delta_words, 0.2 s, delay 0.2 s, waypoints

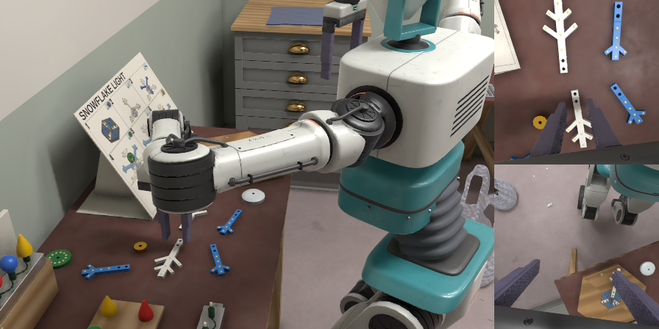R 239 457 1270, 0 100 0, -63 0 -77, 128. L -153 690 874, 0 100 0, 97 0 -25, 36. Base. Camera 1529, 0 51 86, 100 0 0

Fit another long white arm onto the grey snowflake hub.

R left 1 L left 2 down 24 near 4 ccw 1 B500500500
